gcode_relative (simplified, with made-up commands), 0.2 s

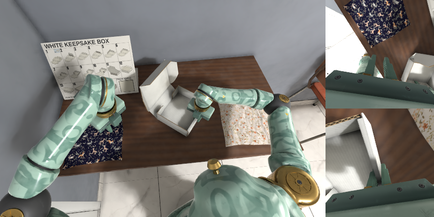R 522 -214 28, -1 0 -100, -88 -48 1, 9. L 568 152 231, 5 11 -99, 44 -89 -7, 22. Base. Camera 270 90 764, 45 -21 -87, -46 -89 -2

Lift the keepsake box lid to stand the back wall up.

T1 G91 G1 X-0.4 Y4.2 Z0.1 A-0.1 B0.0 C-5.2 S6.3
T2 G91 G1 X8.4 Y4.0 Z-7.6 A0.4 B-0.8 C3.9 S24.1
